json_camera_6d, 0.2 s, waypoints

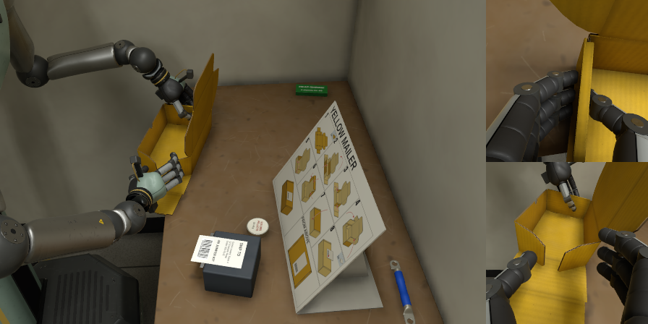R -220 14 1275, 15 -48 87, 95 -18 -26, 71, tips 0 -45 145, 23 44 147, 0 44 146, -23 44 146. L -153 -157 1549, 62 63 46, -15 67 -72, 3, tips 0 25 143, 23 5 144, 0 4 144, -23 3 143. Base. Camera 942, -2 -75 -66
{"right": {"position": [-0.220, 0.014, 1.275], "rotation": [-0.275, -0.862, -0.426, 0.950, -0.176, -0.257], "gripper": 0.071, "thumb": [0.000, -0.045, 0.145], "index": [0.023, 0.044, 0.147], "middle": [0.000, 0.044, 0.146], "ring": [-0.023, 0.044, 0.146]}, "left": {"position": [-0.153, -0.157, 1.549], "rotation": [0.768, -0.385, -0.512, -0.145, 0.673, -0.725], "gripper": 0.003, "thumb": [0.000, 0.025, 0.143], "index": [0.023, 0.005, 0.144], "middle": [0.000, 0.004, 0.144], "ring": [-0.023, 0.003, 0.143]}, "base": [0.000, 0.000, 0.000]}

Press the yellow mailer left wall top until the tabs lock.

{"right": {"position": [-0.212, 0.038, 1.277], "rotation": [-0.059, -0.888, -0.456, 0.992, 0.000, -0.129], "gripper": 0.073, "thumb": [0.000, -0.046, 0.145], "index": [0.023, 0.045, 0.146], "middle": [0.000, 0.044, 0.146], "ring": [-0.023, 0.044, 0.147]}, "left": {"position": [-0.155, -0.151, 1.554], "rotation": [0.774, -0.379, -0.508, -0.146, 0.673, -0.725], "gripper": 0.000, "thumb": [0.000, -0.003, 0.131], "index": [0.023, 0.018, 0.136], "middle": [0.000, 0.018, 0.136], "ring": [-0.023, 0.016, 0.137]}, "base": [0.000, 0.000, 0.000]}
